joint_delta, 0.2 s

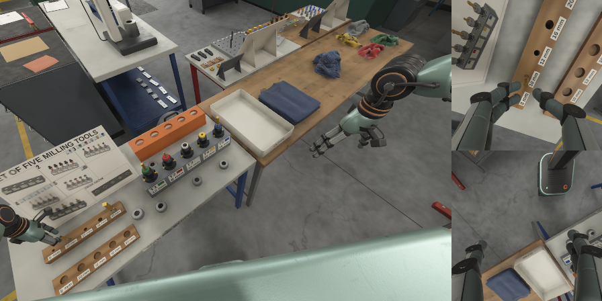R joints -18 117 122 -77 61 123, 394 -395 420, 0 0 -100, 0 100 0, 126, tips 0 -75 146, 12 74 147, -12 74 147. L joints -2 48 63 52 -71 31, 361 605 105, 0 0 -100, -62 -78 0, 18, tips 0 18 146, 12 -17 147, -12 -17 146. Torso joints 924. Base. Camera 124 -11 875, 56 -9 -82, -16 -99 0

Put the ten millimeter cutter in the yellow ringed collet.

R499501500501499500500i500500500m500500500 L515483472485510484501t500500499i500500500m500501500 B500500500
